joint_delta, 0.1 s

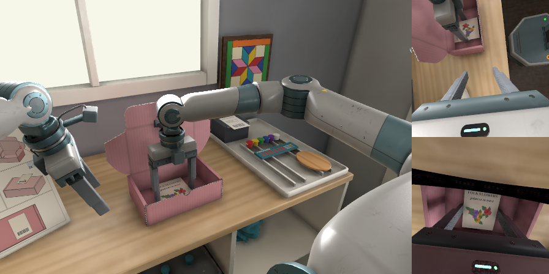R joints 95 6 -96 81 95 -85 73, 624 65 17, 0 0 -100, 3 -100 0, 99. L joints 114 63 -103 116 109 -73 -37, 549 278 137, 13 -33 -94, -99 -4 -12, 75. Torso joints 518. Base. Camera 13 301 534, 78 -43 -46, -48 -88 1

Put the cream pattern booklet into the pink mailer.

R499500500498500500499518 B500500500
